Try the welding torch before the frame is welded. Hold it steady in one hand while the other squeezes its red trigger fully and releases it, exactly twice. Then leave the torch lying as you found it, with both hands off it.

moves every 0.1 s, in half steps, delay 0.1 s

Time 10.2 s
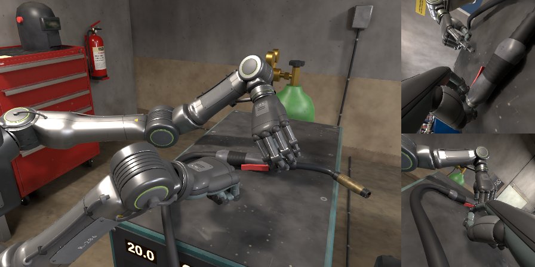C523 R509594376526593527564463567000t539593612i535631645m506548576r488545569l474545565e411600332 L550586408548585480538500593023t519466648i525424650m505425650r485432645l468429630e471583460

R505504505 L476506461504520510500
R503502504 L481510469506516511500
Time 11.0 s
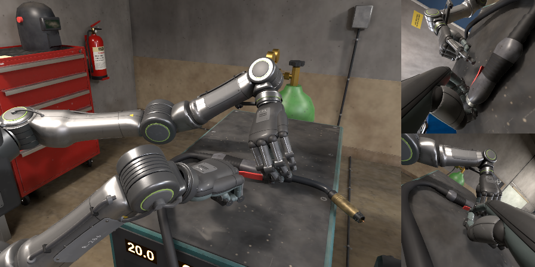C523 R510595377526593527564462567000t539593612i535631645m506548576r488545569l474545565e412599333 L546589400539589477550500587023t520465648i525424650m505426650r485432645l468429630e470575451

hold
hold
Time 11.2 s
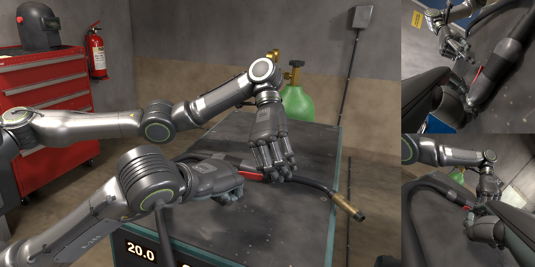C523 R510595377526593527564462567000t539593612i535631645m506548576r488545569l474545565e412599333 L546589400539589477550500587023t520465648i525424650m505426650r485432645l468429630e470575451

hold
hold
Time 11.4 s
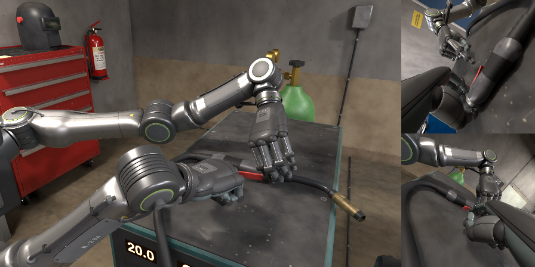C523 R510595377526593527564462567000t539593612i535631645m506548576r488545569l474545565e412599333 L546589400539589478550500587023t520465647i525424650m505426650r485432645l468429630e470575451

Lt501468488i499522492m500513494
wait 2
R508504513500502500500
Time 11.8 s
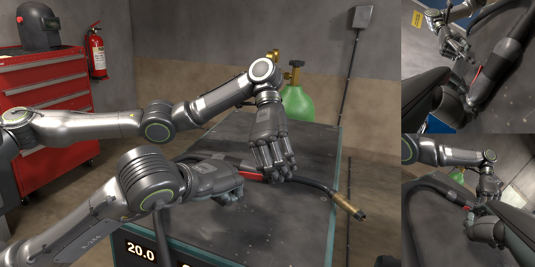C523 R510595376526593527564462567000t539593612i535631645m506548576r488545569l474545565e412599333 L546589400539589478550500587023t520465648i526424650m505426650r485432645l468429630e470575451

R516510526
R520510535
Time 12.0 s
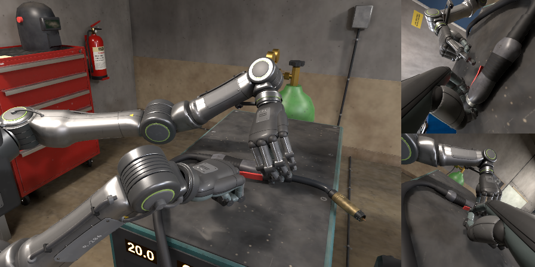C523 R512596378526593527565463566000t539593612i535631645m506548576r488545569l474545565e412598334 L546589400539589478550500587023t520465648i526424650m505426650r485432645l468429630e470575451

R518504534 Lt500468488
R515498530
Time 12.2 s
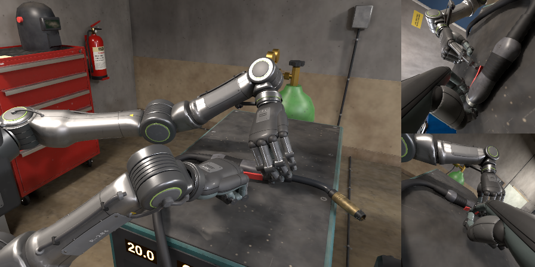C523 R514597381526593527565463566000t539593612i535631645m506548576r488545569l474545565e412597335 L546589400539589478549500587023t521465648i526424650m505426649r485432645l468429630e470575451

R512498526
R510498525
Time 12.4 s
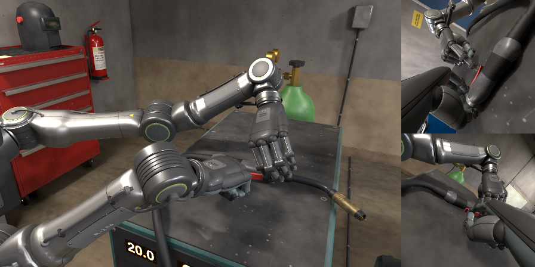C523 R516597384526593527565463566000t539593612i534629645m506548576r488545569l474545565e412593338 L546589400539589478549500587023t520465648i526424650m505426649r485432645l468429630e470575451

R508498523i500502499
Ri500504498
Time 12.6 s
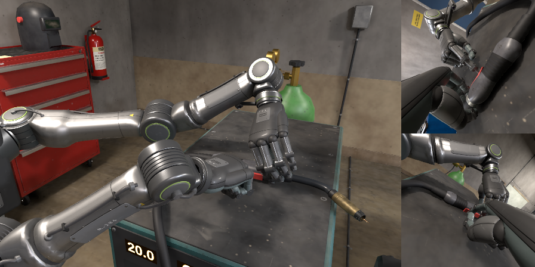C523 R517597386526593527565463566000t539593612i533626646m506548576r488545569l474545565e413591340 L546589400539589478549500587023t520466648i526424650m505426649r485432645l468429630e470575451

Lt499468488
hold
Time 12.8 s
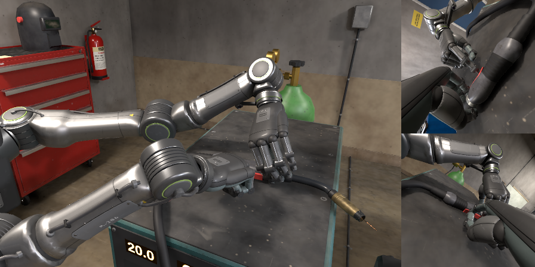C523 R517597386526593527565462566000t539593612i533624646m506548576r488545569l474545565e413590340 L546589400539589478550500587023t520466648i526424650m505426649r485432645l468429630e470575451

Ri502510497
Ri503511496
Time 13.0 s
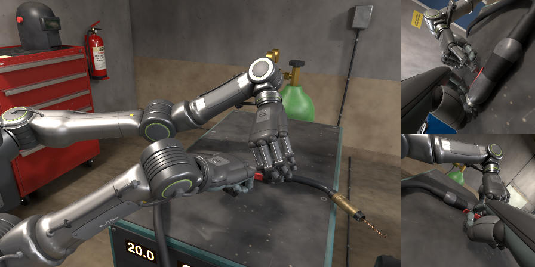C523 R517597386526593527565462566000t539593612i533624646m506548576r488545569l474545565e413591340 L546589400539589478550500587023t520466648i526424650m505426649r485432645l468429630e470575451

Ri503512496
hold
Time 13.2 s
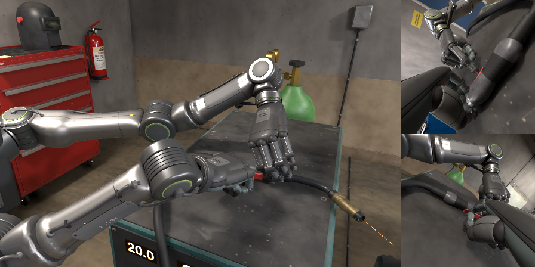C523 R517597386526593527565462566000t539593612i533624646m506548576r488545569l474545565e413591340 L546589400539589478549500587023t520466648i526424650m505426649r485432645l468429630e470575451

Ri503512495
R494496503i503513495
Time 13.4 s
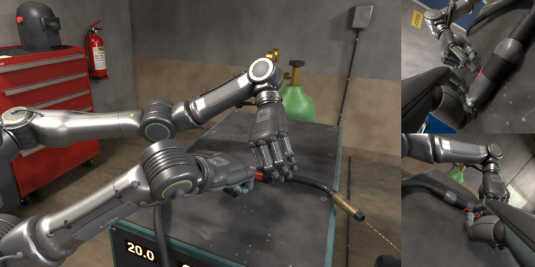C523 R517597386526593527565462566000t539593612i533625646m506548576r488545569l474545565e413591340 L546589401539589478549500587023t520466648i526424650m505426649r485432645l468429630e470575451

R486496490i503514494
R478494477
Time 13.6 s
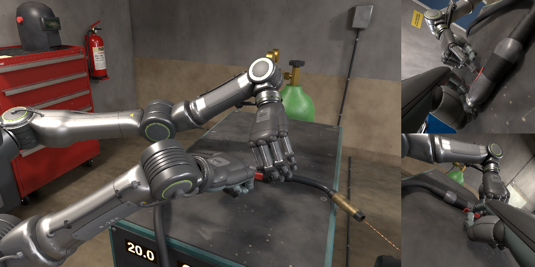C523 R517597386526593527565463566000t539593612i534628645m506548576r488545569l474545565e413592340 L546589401539589478549500587023t520466648i526424650m505426649r485432645l468429630e470575451

R474492466i503514494
R474494464
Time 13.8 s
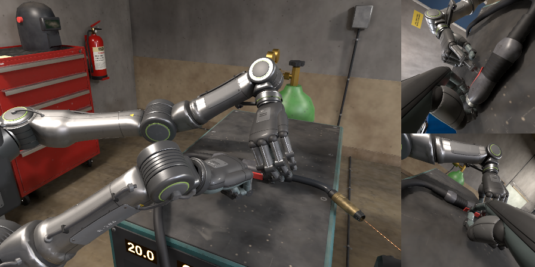C523 R515597383526593527565462566000t539593612i535636642m506548576r488545569l474545565e412595338 L546589401539589478549500587023t520466648i526424650m505426649r485432645l468429630e470575451

R482498475i502508497 Lt498468488
R488498486i500497502
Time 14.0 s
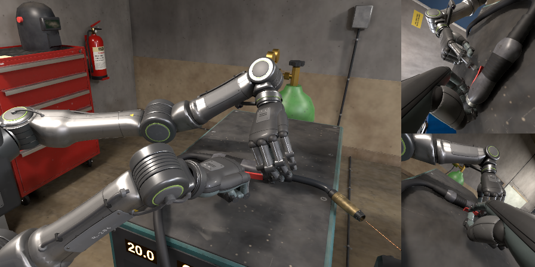C523 R514597381527593527565462566000t539593612i537642639m506548576r488545569l474545565e412597336 L546589400539589478549500587023t520465648i526424650m505426650r485432645l468429630e470575451

Ri498490504
Ri498490504
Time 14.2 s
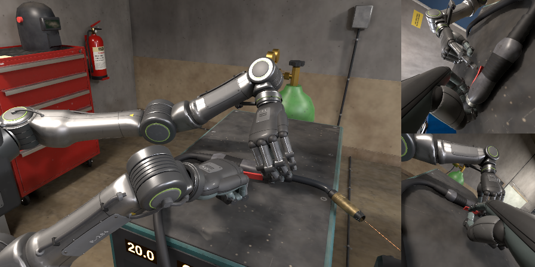C523 R513597380526593527565462566000t539593612i536637642m506548576r488545569l474545565e412597335 L546589400539589478549500587023t519465647i526424650m505426650r485432645l468429630e470575451

R496498499i499494502
R498498500i499498501
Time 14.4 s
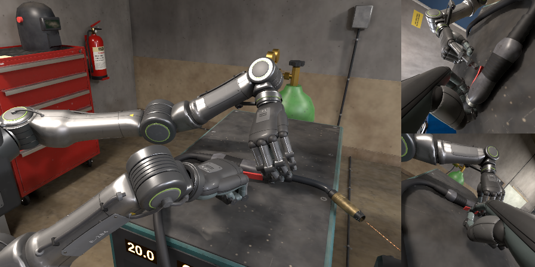C523 R513597380526593527565462566000t539593612i535632644m506548576r488545569l474545565e412597335 L546589400539589478549500587023t519465647i526424650m505426650r485432645l468429630e470575451

R504498510
R507496521
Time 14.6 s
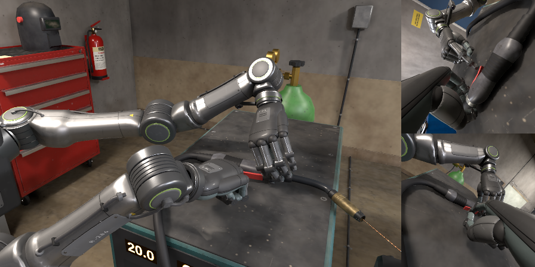C523 R514597380526593527565463566000t539593612i534631644m506548576r488545569l474545565e412597336 L546589400539589478549500587023t519465647i526424650m505426650r485432645l468429630e470576451

R511496529
R511498529
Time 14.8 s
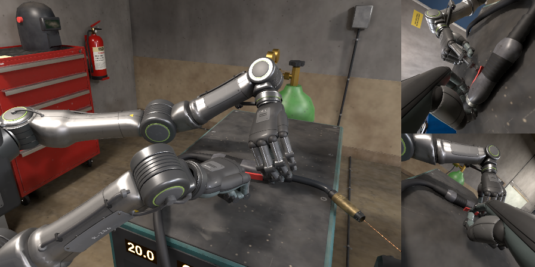C523 R515597382526593527565463566000t539593612i534631644m506548576r488545569l474545565e412595336 L546589400539589478549500587023t519465647i526424650m505426650r485432645l468429630e470576451

R510498527
R508498523
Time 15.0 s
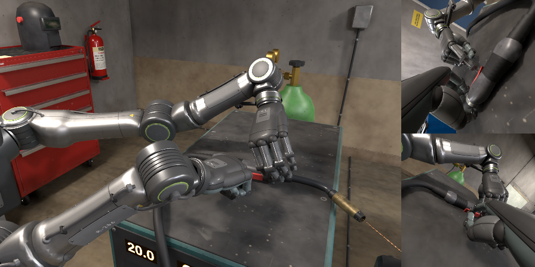C523 R516597385526593527565463566000t539593612i533628645m506548576r488545569l474545565e413592339 L546589400539589478549500587023t519465648i526424650m505426650r485432645l468429630e470576451

R504498515i501503499
R500498510
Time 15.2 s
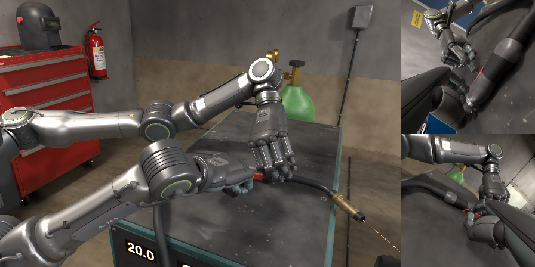C523 R517597386526593527565463566000t539593612i533625646m506548576r488545569l474545565e413590340 L546589400539589478549500587023t519466648i526424650m505426650r485432645l468429630e470576451

Ri502507498 L494496499
Ri503508497
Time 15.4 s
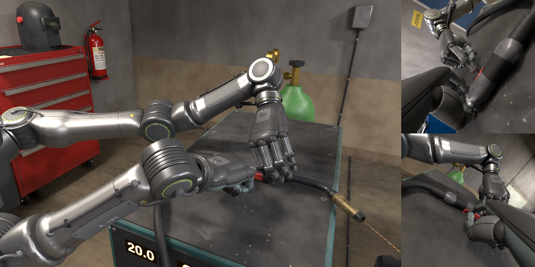C523 R517597386526593527565462566000t539593612i532624647m506548576r488545569l474545565e413590340 L546589400539589478549500587023t519466647i526424650m505426650r485432645l468429630e470575451

Ri503509497
Ri503510497 Lt497468488i498522491
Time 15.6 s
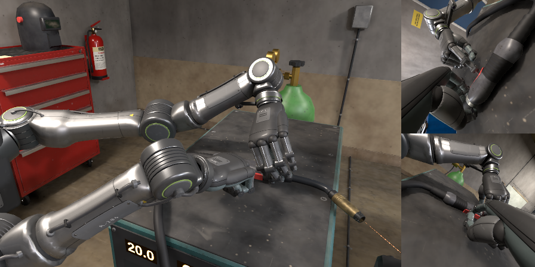C523 R517597386527593527565462566000t539593612i533624647m506548576r488545569l474545565e413590340 L546589400539589478549500587023t519466647i526424650m505426650r485432645l468429630e470575451

Ri503511496
R495498505i504511496
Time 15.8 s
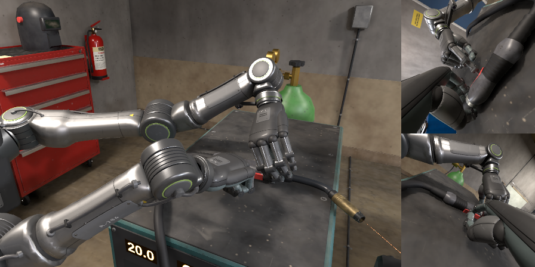C523 R518597386526593527565462566000t539593612i533624647m506548576r488545569l474545565e413591340 L546589401539589478549500587023t518466648i524424649m504426649r485432645l468429630e470575451

R492498499i504511496
R484496488i504513495 L493494497
